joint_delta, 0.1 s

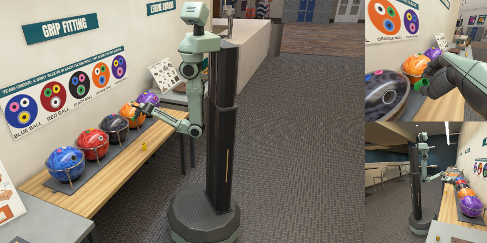R joints 32 -9 126 -45 -74 89, 395 -366 213, 45 -43 -78, -44 -87 23, 22, tips 19 36 149, 31 76 149, 8 77 150, -13 51 68. Torso joints 660. Base. Camera 552 1426 1100, -24 -85 -48, -96 29 -4

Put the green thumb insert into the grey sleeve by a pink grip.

R414518482441472577485t501512497i499495499m500494498r500500500 B500500500
